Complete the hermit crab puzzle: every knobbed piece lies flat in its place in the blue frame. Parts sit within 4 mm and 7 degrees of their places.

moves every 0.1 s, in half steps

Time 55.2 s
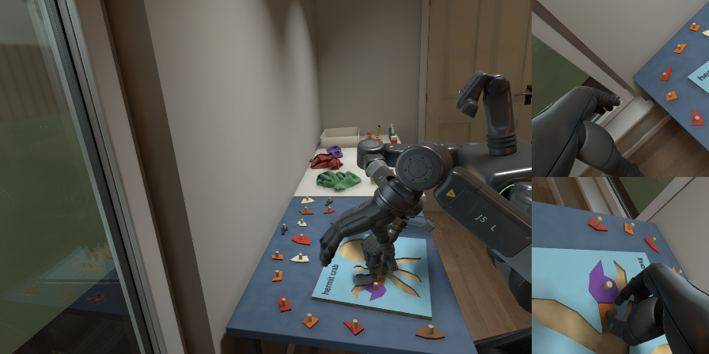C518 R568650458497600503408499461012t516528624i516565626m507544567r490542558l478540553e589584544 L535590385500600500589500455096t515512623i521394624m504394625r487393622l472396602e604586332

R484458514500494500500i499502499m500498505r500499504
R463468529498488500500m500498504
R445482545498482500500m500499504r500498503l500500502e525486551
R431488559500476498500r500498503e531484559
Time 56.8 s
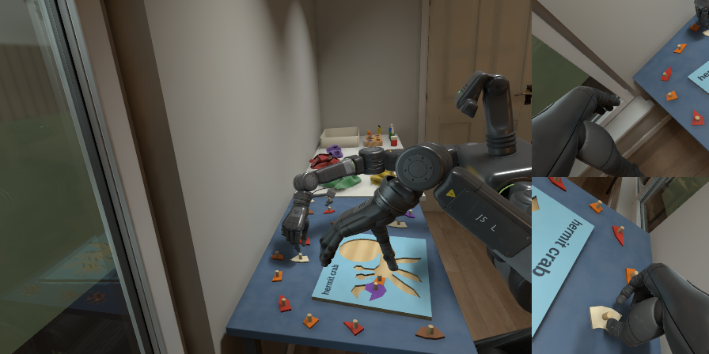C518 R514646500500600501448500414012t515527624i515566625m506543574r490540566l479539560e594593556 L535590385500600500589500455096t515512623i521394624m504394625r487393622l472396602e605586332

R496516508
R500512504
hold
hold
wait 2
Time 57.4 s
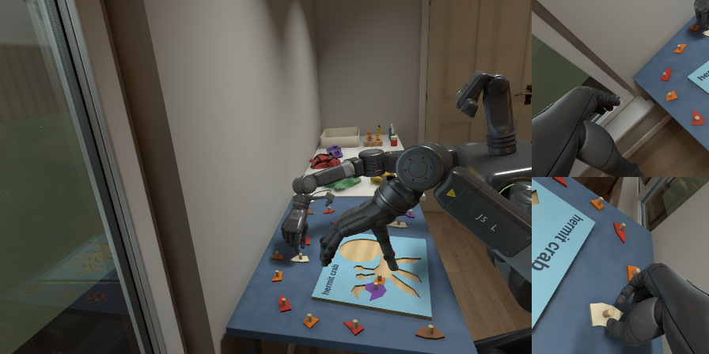C518 R514649500500600500449500414012t515527624i515566625m506543574r490540566l479539560e594595555 L535590385500600500589500455096t515512623i521394624m504394625r487393622l472396602e605586332

R502508502e498498496
R502518500
R502524500
R502524500t500503500i500498500
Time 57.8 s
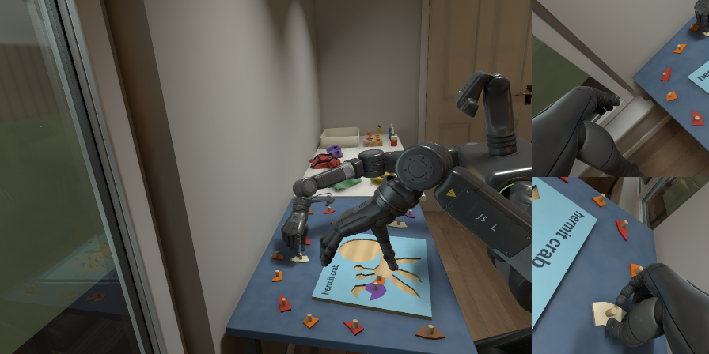C518 R514652500500600500449500414012t515527624i515566625m506543574r490540566l479539560e594596555 L535590385500600500589500455096t515512623i521394624m504394625r487393622l472396602e605586332

R502516502t500505500i500496500
R502508502t500505500
Rt500504500i501496500
Rt500504500i501496500
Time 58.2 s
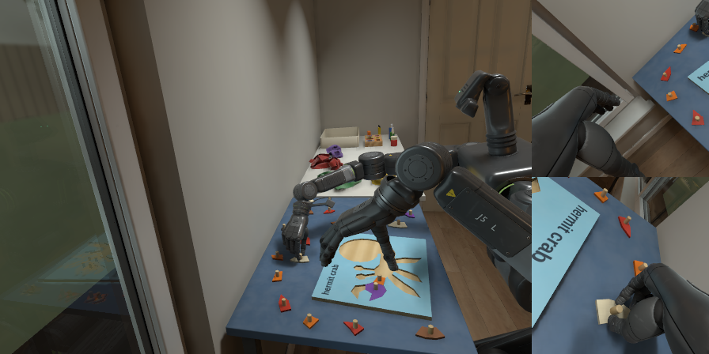C518 R514655500500600500449500414005t515533624i515562625m506543574r490540566l479539560e594598554 L535590385500600500589500455096t515512623i521394624m504394625r487393622l472396602e605586332

Rt500504500i501496500
Rt500504500i500496500
R502496500t500501500i499500500
R502484500t500505498i500495498m500500499r500500499l500500499
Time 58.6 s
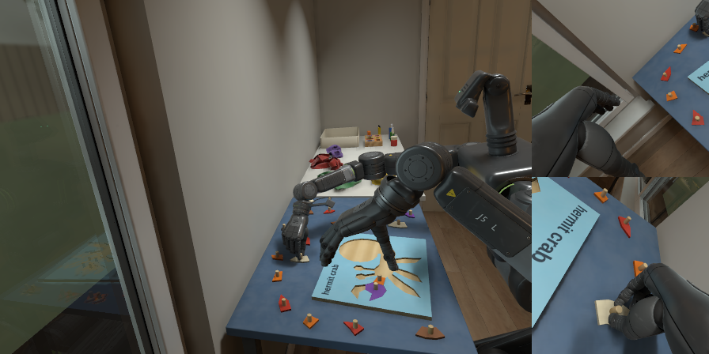C518 R514655500500600500449500414002t515535625i516560626m506543574r490540566l479539560e594598554 L535590385500600500589500455096t515512623i521394624m504394625r487393622l472396602e605586332

R504470500t501511496i502490496m500500497r500500497l500500497
R510458500500506500500t501514495i502487495
R522454500502516498500m500500497r500500497l501500497
R542454499506532498500m500500497r500500497e521442540
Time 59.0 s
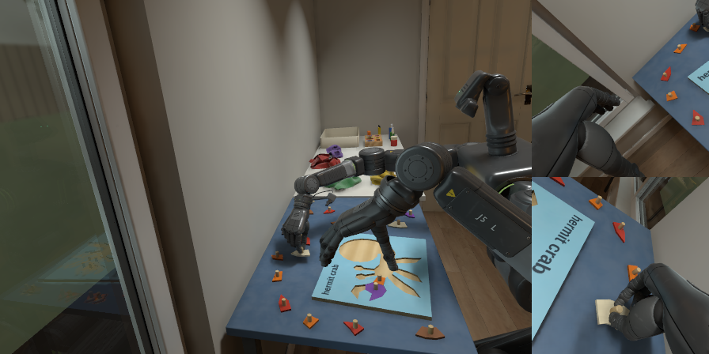C518 R516648500500600501444501417000t515537624i516558625m506544571r490540563l479539557e595593557 L535590385500600500589500455096t515512623i521394624m504394625r487393622l472396602e605586332

R560460497506546496500m500500497l501501498e529424545
R574476496506556494500m500500497r500500497l500501498
R580488496504560492500
R586498494504566490500m500500497r500501497l500500498e522456518
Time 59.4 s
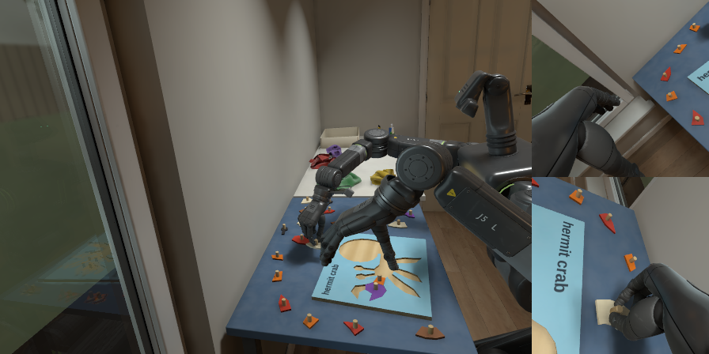C518 R530642499505600505418507444000t515537624i516558625m506544567r490540559l479540554e602577566 L535590385500600500589500455096t515512623i521394624m504394625r487393622l472396602e605586332

R588500496504570490500e514476510
R582502496504566490500m500500497l500501498
R572502498502558490500m500500497r499501498
R554508497502544492500
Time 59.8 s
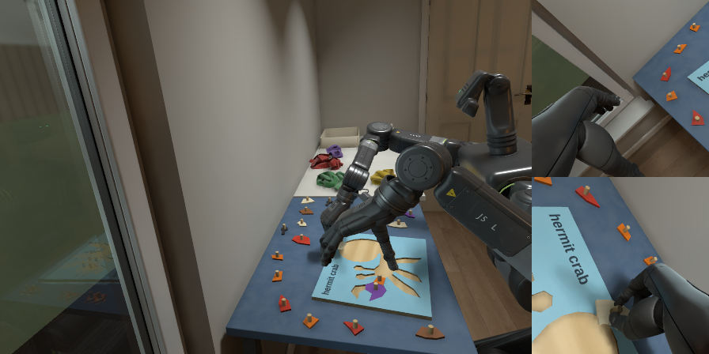C518 R547643498514599503402514487000t515537624i516558625m506544564r490541557l478541552e604573567 L535590385500600500589500455096t515512623i521394624m504394625r487393622l472396602e605586332

R534508499502528494500
R522522498500516496500m500501500r500502499l500501499
R512538500500508498500
R508534500
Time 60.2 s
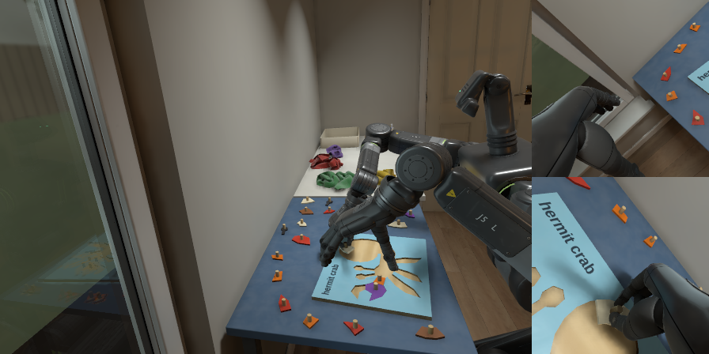C518 R553648498516599502401516502000t515537624i516558625m506545563r490543556l478542551e602575566 L535590385500600500589500455096t515512623i521394624m504394625r487393622l472396602e605586332

R502514502
R502500500e498494496
hold
hold
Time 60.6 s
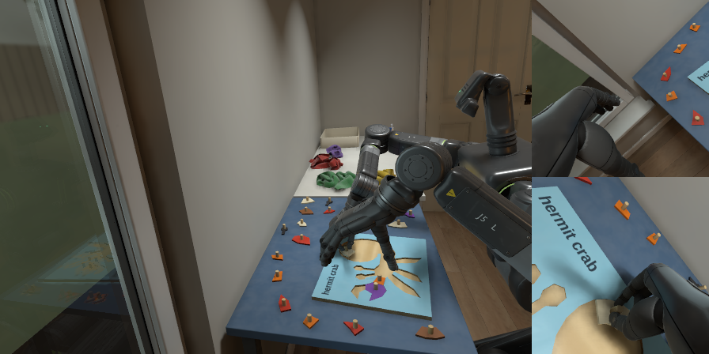C518 R553650498516599502401516502000t515537624i516558625m506545563r490543555l478542551e602575566 L535590385500600500589500455096t515512623i521394624m504394625r487393622l472396602e605586332

R502502502500498500500
R500506502500494502500
R500508502
R502508502
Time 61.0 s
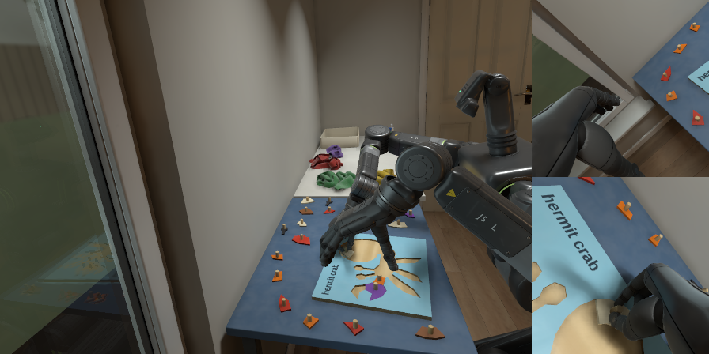C518 R552651498516599502401516499000t515537624i516558625m506545563r490543555l478542551e602576566 L535590385500600500589500455096t515512623i521394624m504394625r487393622l472396602e605586332

R500504500
R498500500500500502500
R502500502498500512500
R508502502498500520500
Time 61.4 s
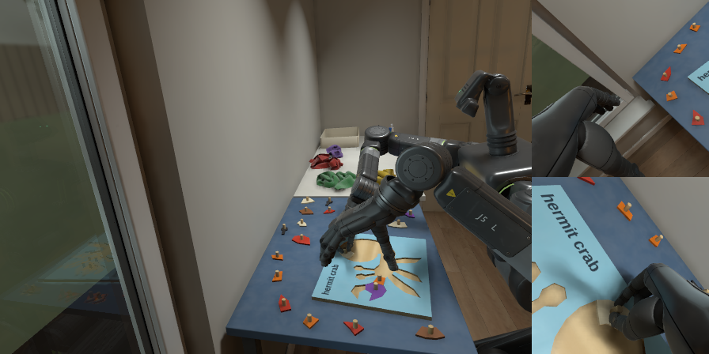C518 R552652498512599502401512499000t515537624i516558625m506545563r490543555l478542551e602577566 L535590385500600500589500455096t515512623i521394624m504394625r487393622l472396602e605586332

R510504502498500522500
R510506502498500522500
R506504502498500514500
hold
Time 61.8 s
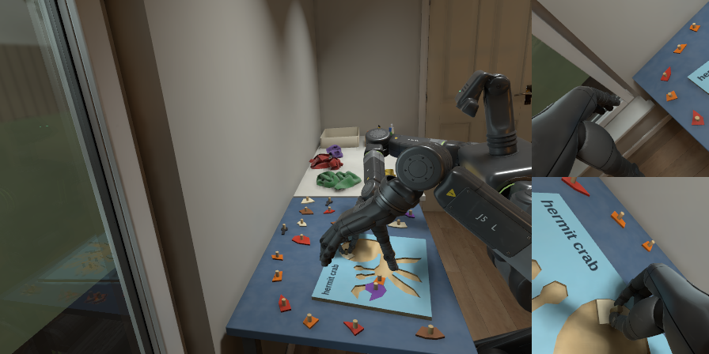C518 R553654498498600500400498499000t515537624i516558625m506545563r490543555l478542551e604580569 L535590385500600500589500455096t515512623i521394624m504394625r487393622l472396602e605586332

R502498500
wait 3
Rt500506498i501494498
R502500502t500501500i500499500
Rt500499500i500501500
Rt500498500i500501500
R502496502t500498500i500502500
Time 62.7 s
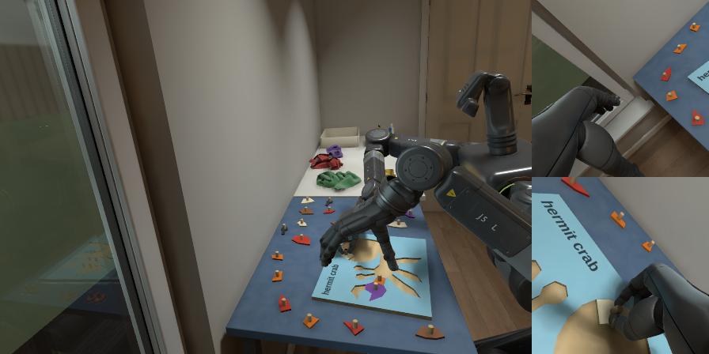C518 R553654498498600500400498499003t515535624i516560625m506545563r490543555l478542551e604580569 L535590385500600500589500455096t515512623i521394624m504394625r487393622l472396602e605586332

R502490502t500497500i499503500
R502480500t500495500i499505500m500498503r500498504l500498503
R502474502t500495500m500499504e504478502
R502464512500498502500m500499507r500498507l501498506
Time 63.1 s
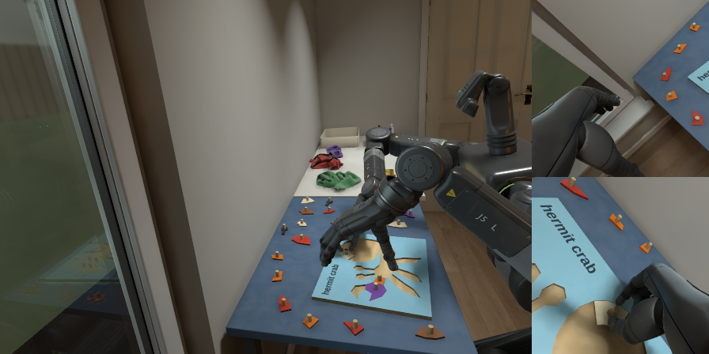C518 R553651498498600500400498499009t515530624i515565625m506544566r490541559l478540553e605578570 L535590385500600500589500455096t515512623i521394624m504394625r487393622l472396602e605586332

R503460526500492500500t500498500m500500506r500500504l501500504
R505468556500482500500r500500504l501500502
R504480586500474500500m500500502l500500502
R506488610500466498500m500500502r500500502e598494574
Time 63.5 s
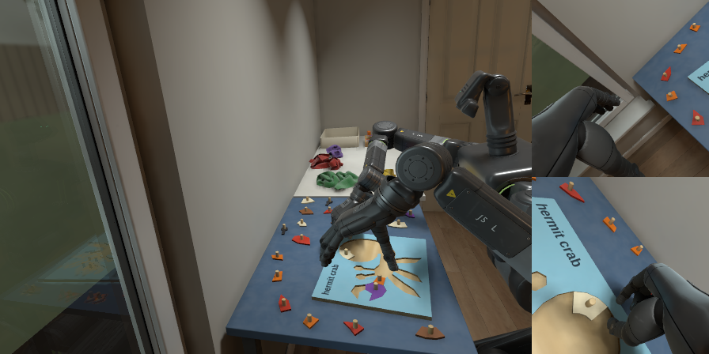C518 R553645509498600500401498487011t515528624i515566625m507543571r490541564l479540557e616575579 L535590385500600500589500455096t515512623i521394624m504394625r487393622l472396602e605586332

R505488622500462498500m500500502r500500502l500500502e605494566
R503488620500462500500m500500502e599496552 Le500500498
R504492614500464500500r500499501e583506540
R504494612500464500500l501499501e567518529
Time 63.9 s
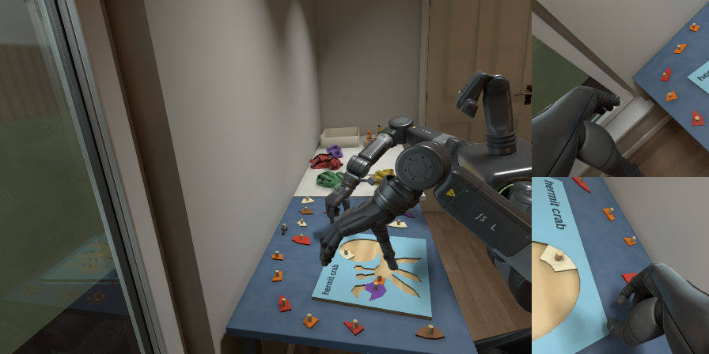C518 R554643534499600500408499461011t515528624i515566625m507543574r490541566l478540559e636574591 L535590385500600500589500455096t515512623i521394624m504394625r487393622l472396602e605586332

R506498610502464500500e555540525
R506498614502464500500
R507504620502462500500
R505504624500458500500
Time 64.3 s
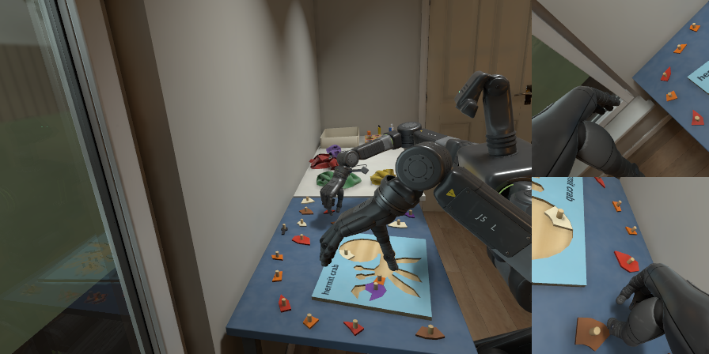C518 R555643559499600500421500439011t515528624i515566625m507543574r490540566l479539560e647582595 L535590385500600500589500455096t515512623i521394624m504394625r487393622l472396602e604586332

R505506626500458500500
R504508616502460500500e476512494
R504508604502466500500
R504506582502474500500
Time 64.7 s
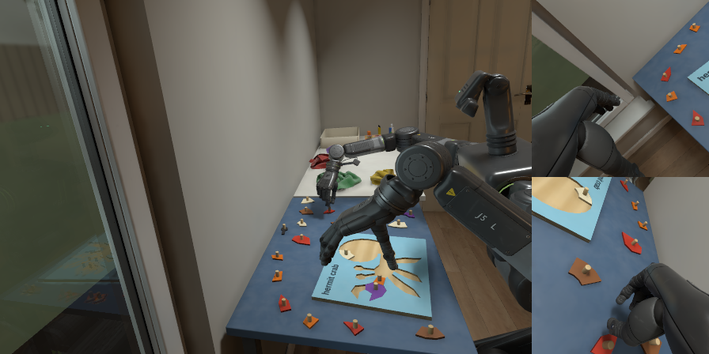C518 R556645584500600500441499419011t515528624i515566625m507543574r490540566l479539560e643586594 L535590386500600500589500455096t515512623i521394624m504394625r487393622l472396602e605586332

R505508554502482500500
R501510532502488500500
R500514516
R502516506502498500500
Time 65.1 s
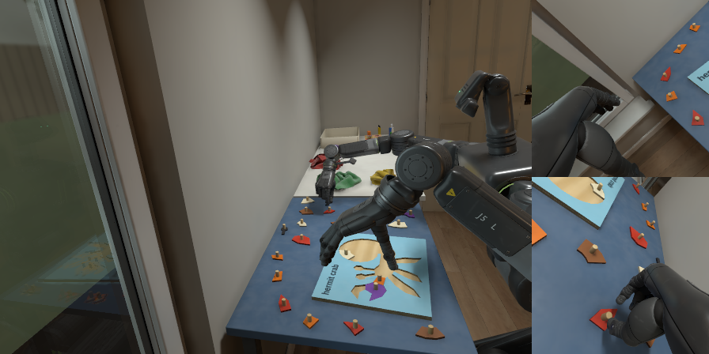C518 R556648592500600500449500414011t515528624i515566625m507543574r490540566l479539560e638589593 L535590386500600500589500455096t515512623i521394624m504394625r487393622l472396602e605586332

hold
R502500500
hold
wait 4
R502498498
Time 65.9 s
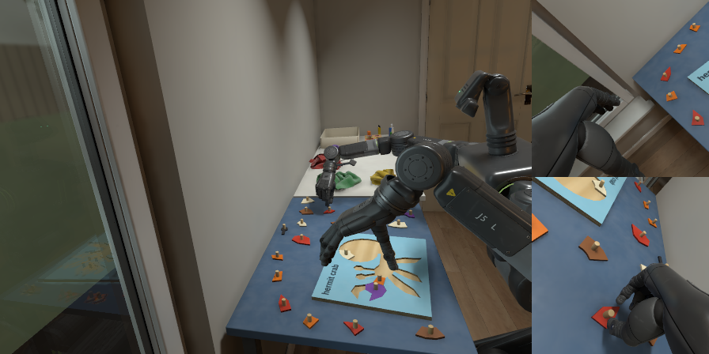C518 R556649592500600501449500414011t515528624i515566625m507543574r490540566l479539560e638589593 L535590385500600500589500455096t515512623i521394624m504394625r487393622l472396602e605586332

hold
hold
hold
R500506500
R500516502
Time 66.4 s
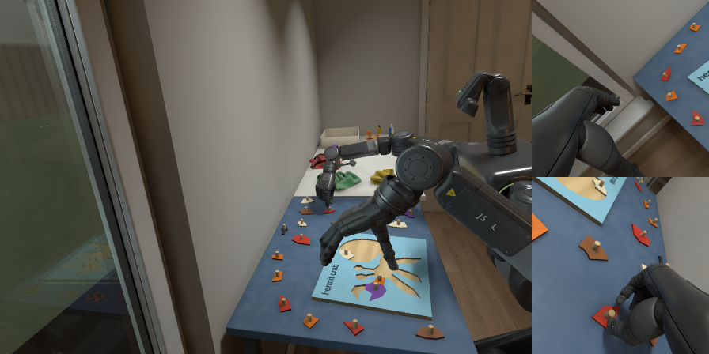C518 R556651592500600501449500414011t515528624i515566625m507543574r490540566l479539560e638590593 L535590385500600500589500455096t515512623i521394624m504394625r487393622l472396602e605586332

R502524502
R502524500t500502500i500498500
R500516500t500504500i500496500
R500508500t500504500
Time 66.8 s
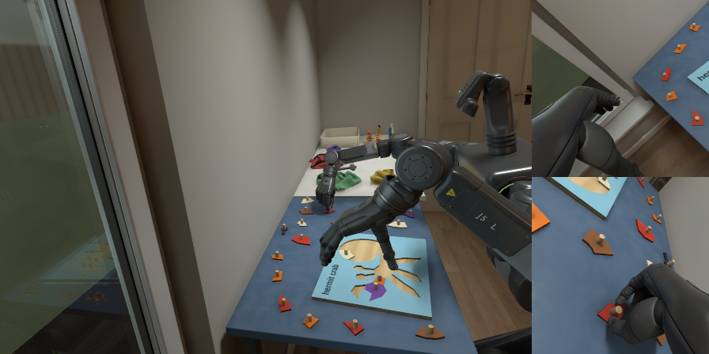C518 R556655593500600501449500414007t515531624i515563625m507543574r490540566l479539560e637592593 L535590386500600500589500455096t515512623i521394624m504394625r487393622l472396602e605586332

Rt500504500i500496500
Rt500504500i500496500
Ri500496500
Rt500504500i500495500
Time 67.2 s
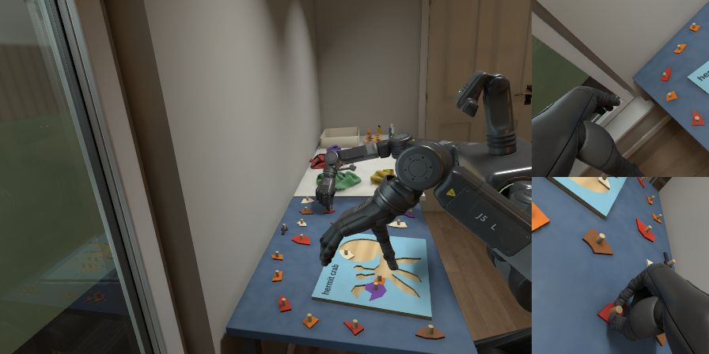C518 R556655593500600501449500414002t515534624i516560626m507543574r490540566l479539560e637592593 L535590385500600500589500455096t515512623i521394624m504394625r487393622l472396602e605586332

R502496500t501500500i500499500
R502484500t501505498i501495498r500500499l500501499
R502472498t501511496i502490496m500500497r500500497l500500497
R504460488500496500500t501514495i502487495l501500497
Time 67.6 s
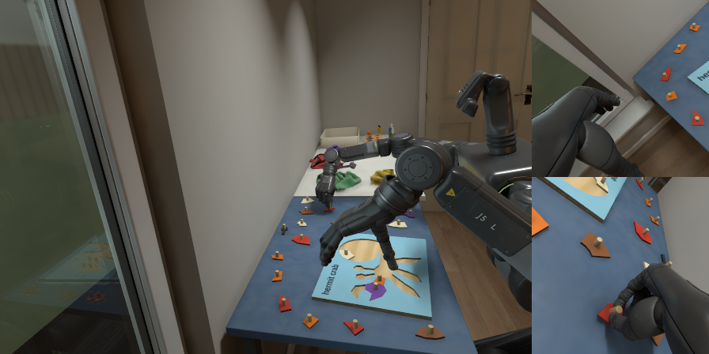C518 R556651592500600501449500414000t515536624i516558625m507543572r490540564l479539558e638591593 L535590386500600500589500455096t515512623i521394624m504394625r487393622l472396602e605586332

R508454476500492500500m500500497r500500497l501500497e508478504
R517456450500484502500m500500497r500500497l501501497e516474506
R524462424502474502500m500500497r500500497
R530474403502466502500m500500497r500500497l500500498
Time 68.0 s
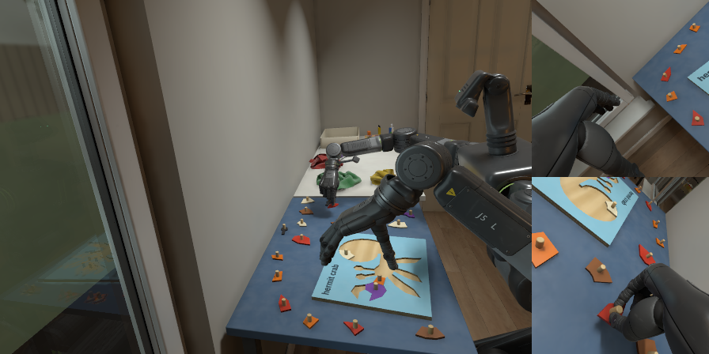C518 R560643580498600502463501407000t515536624i516558625m507543569r490540561l479540554e641586594 L535590386500600500589500455096t515512623i521394624m504394625r487393622l472396602e605586332

R534486391502464502500m500500497r500500497l500500498
R534492387500462504500
R534492387500460504500m500500497r500501498l500501498e494490498
R534492387500460504500
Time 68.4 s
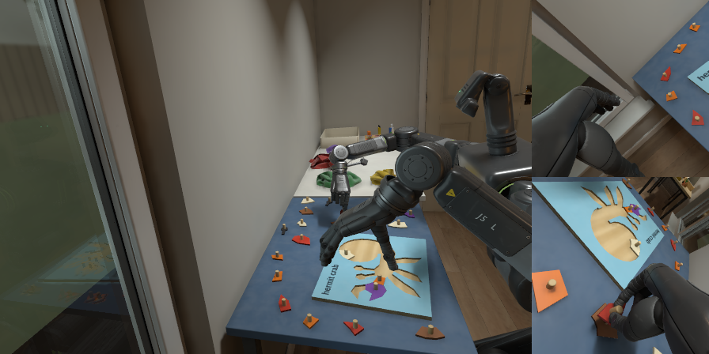C518 R566641556495600502491502400000t515536624i516558625m507544565r490540558l479540552e642585594 L535590385500600500589500455096t515512623i521394624m504394625r487393622l472396602e605586332

R534492387500462504500
R536496387500462504500m500501498r499501499l500501499
R536496389500462504500e460494485
R534496387498460504500e452490481
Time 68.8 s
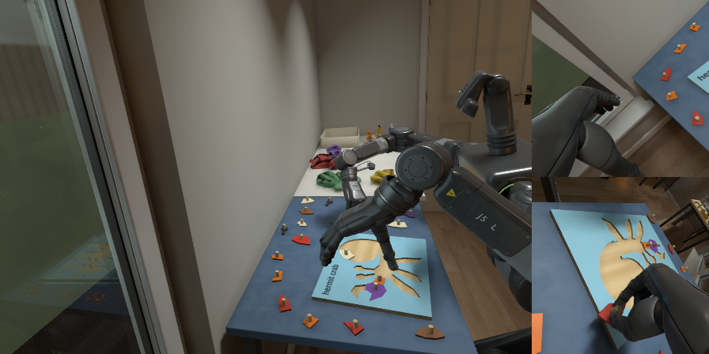C518 R573641531492600501519503402000t515536624i516558625m507545563r490541557l478541551e636584592 L535590385500600500589500455096t515512623i521394624m504394625r487393622l472396602e605586332

R534498389498460504500r500502499e445494475
R534500389498462504500e439498469
R536500389498462504500e435494463
R536502389498462504500
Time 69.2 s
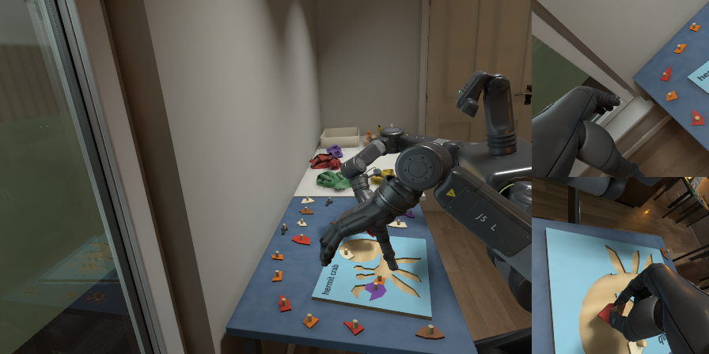C518 R580641507489599498547503412000t515536624i516558625m507545563r490543556l478542551e623583586 L535590385500600500589500455096t515512623i521394624m504394625r487393622l472396602e605586332

R534502389498462504500
R534504389498462504500e421504438
R534504389496460504500e420500426
R534504391496460504500e424500418
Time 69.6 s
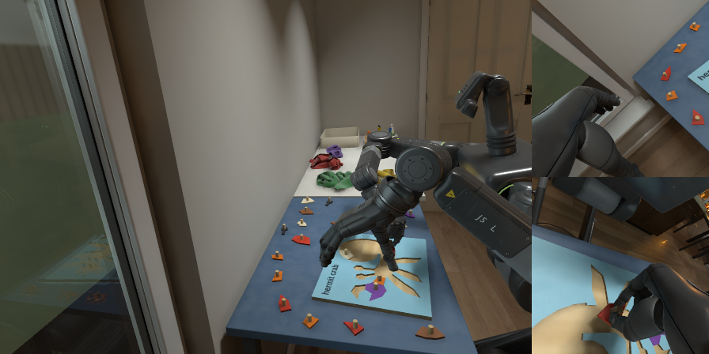C518 R587642482488599493570503429000t515536624i516558625m507545563r490543556l478542551e606583572 L535590385500600500589500455096t515512623i521394624m504394625r487393622l472396602e604586332

R534504393496462504500e430504411
R532504405496466504500e440508413
R528504419496472502500e452508419
R519506444498480502500
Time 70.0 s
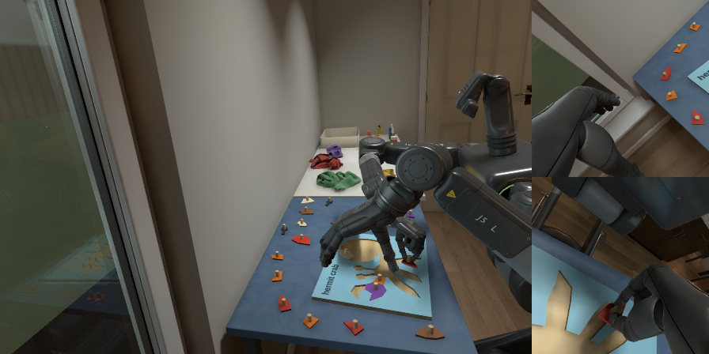C518 R593644462488599488585504447000t515536624i516558625m507545563r490543556l478542551e593584554 L535590385500600500589500455096t515512623i521394624m504394625r487393622l472396602e604586332

R511510466498488502500
R506526484
R504540494498498500500
R502530500
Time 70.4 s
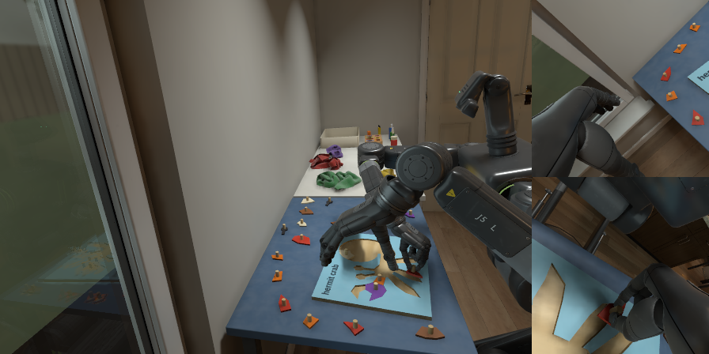C518 R594650459489598487587503451000t515536624i516558625m507545563r490543556l478542551e590588549 L535590385500600500589500455096t515512623i521394624m504394625r487393622l472396602e604586332

hold
hold
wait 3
R502498504
hold
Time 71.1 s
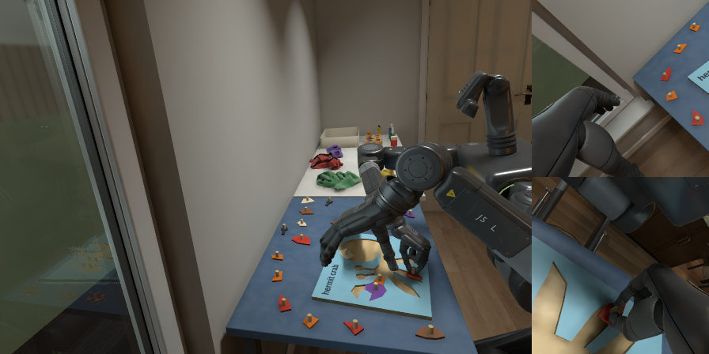C518 R593650459488598487587504451000t515536624i516558625m507545563r490543556l478542551e590589549 L535590385500600500589500455096t515512623i521394624m504394625r487393622l472396602e604586332

hold
hold
R500502504496504496500
R500506506492506492500
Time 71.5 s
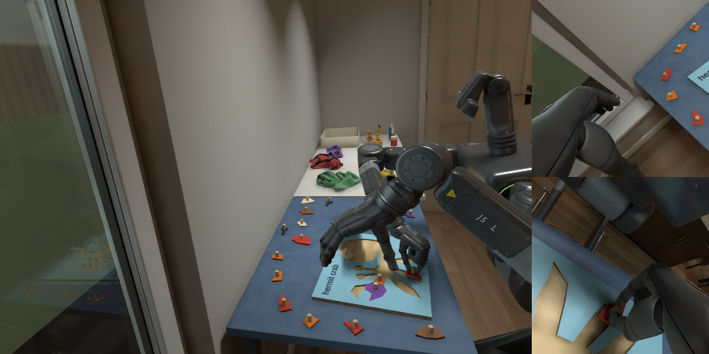C518 R593651459490598485586501449000t515536624i516558625m507545563r490543556l478542551e591589550 L535590385500600500589500455096t515512623i521394624m504394625r487393622l472396602e604586332

R500508506
R502506502498502498500
R504504502
R506502504
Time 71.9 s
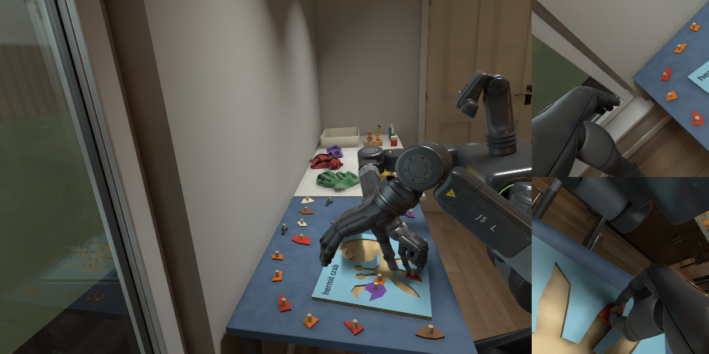C518 R594652460492598484585498448000t515536624i516558625m507545563r490543556l478542551e592592551 L535590385500600500589500455096t515512623i521394624m504394625r487393622l472396602e604586332

R502500502506500494500
R498502498514500488500e485492466
R496504494518500484500
R496504494516500484500
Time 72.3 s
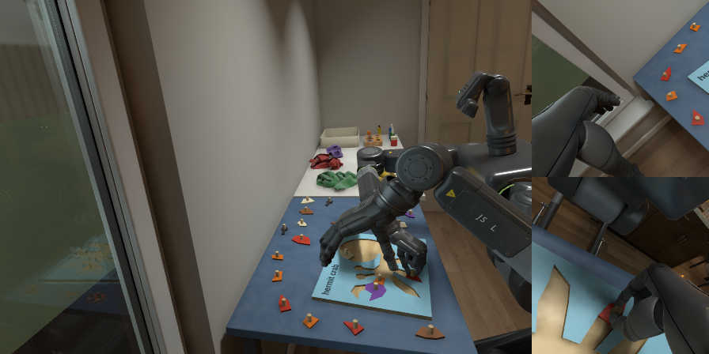C518 R593653459501600493585496448000t515536624i516558625m507545563r490543556l478542551e589591546 L535590385500600500589500455096t515512623i521394624m504394625r487393622l472396602e604586332

R500502498510500490500
hold
hold
hold
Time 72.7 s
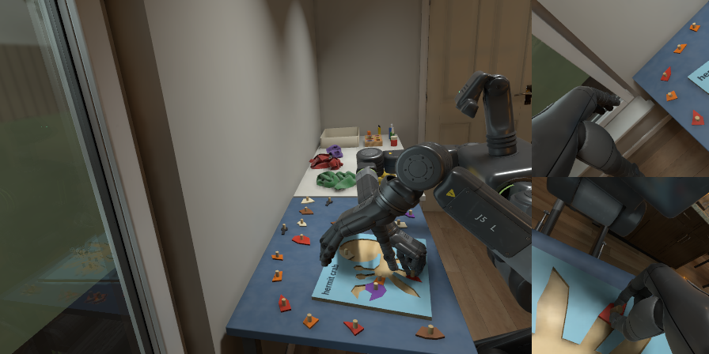C518 R593654459504600496585495447000t515536623i516558625m507545563r490543556l478542551e588592544 L535590385500600500589500455096t515512623i521394624m504394625r487393622l472396602e604586332

R502500500t502509498i502490497
Rt501503499i501497499
Rt500499500i500501500
Rt500499500
R502496502t500498500i499502500
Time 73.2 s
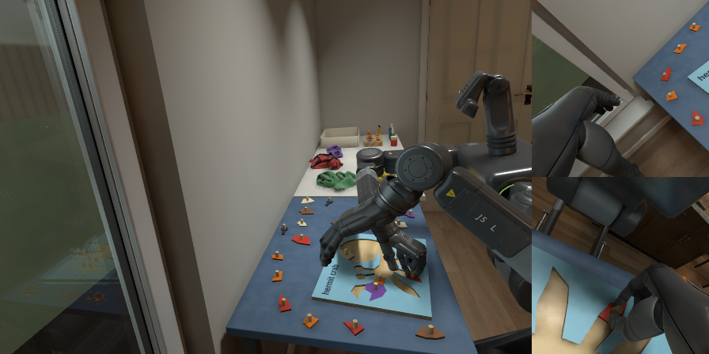C518 R593654459504600496585495447003t515534624i516560625m507545563r490543556l478542551e588592544 L535590385500600500589500455096t515512623i521394624m504394625r487393622l472396602e604586332

R502490502t500498500i500502500
R502482500t500496500i499505500m500500502r500499501l500499501
R502474502t500496500m500497504r500499502
R498464512500502500500t500496500m500499507r500498506l500499504
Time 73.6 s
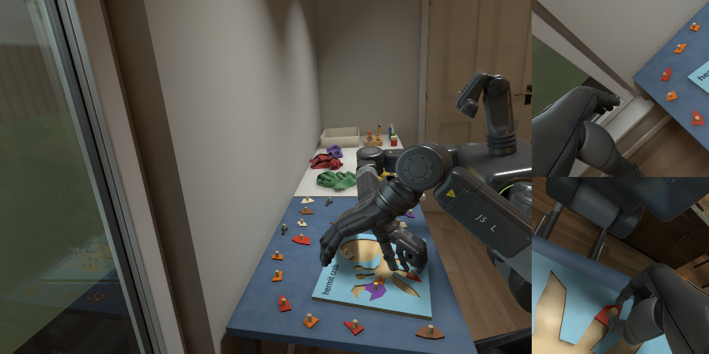C518 R593650460504600496585495447008t515530624i515564625m507543566r490542558l478541552e588591544 L535590385500600500589500455096t515512623i521394624m504394625r487393622l472396602e604586332

R493460526500506500500i500502500m499500504r500499504e509472524
R485470552500514502500m499500503l501499506e523474552
R476482578500522502500m500500502r500500502e536484575
R470490601500528500500m500500502l501499504e550492589
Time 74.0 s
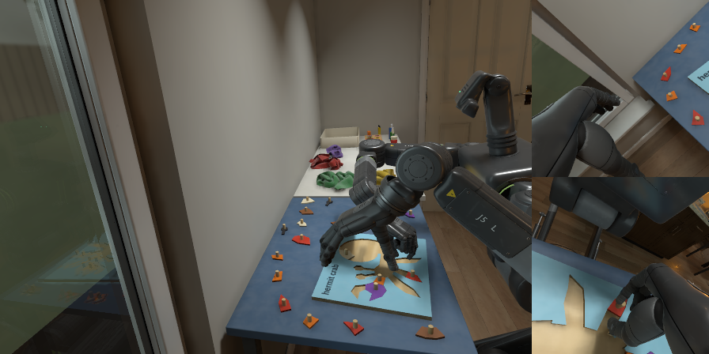C518 R589644472502600496578496437011t515529624i515566625m506543570r490541562l479539558e593586555 L535590385500600500589500455096t515512623i521394624m504394625r487393622l472396602e604586332

R466490613502530500500m500500502r500500502e558492589
R464490615502530500500m500500502r500500502e564494585
R462492615502530502500m500500502r500500502e566496577
R462494617504532502500r500500502e567496567
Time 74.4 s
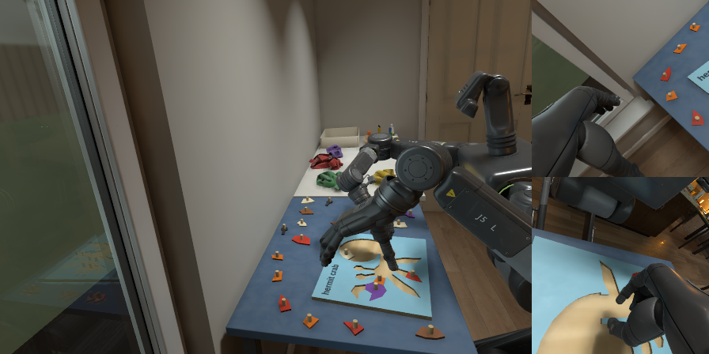C518 R579643500501600497559497419011t515528624i515566625m506543573r490541565l479539560e611585577 L535590385500600500589500455096t515512623i521394624m504394625r487393622l472396602e604586332

R464496617504532500500m500501502e565498557
R464498615502530500500r500499501e557500545
R464500615502532500500e555502539
R464502615502532500500e549504533
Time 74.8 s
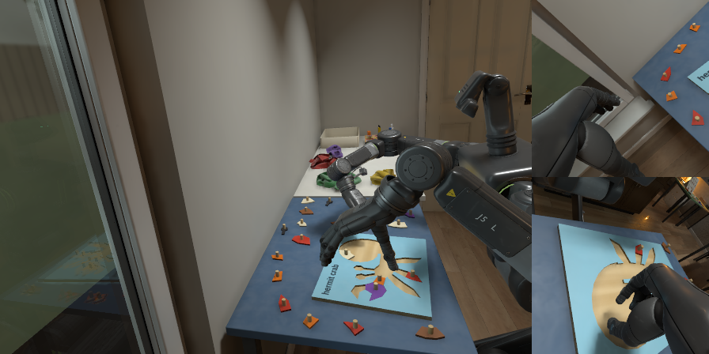C518 R572643522500600498541498409011t515528624i515566625m507543574r490540566l479539560e621585584 L535590385500600500589500455096t515512623i521394624m504394625r487393622l472396602e605586332

R462504617502532500500e545502527
R464506617504530500500
R464506613504530500500
R468508603502528500500
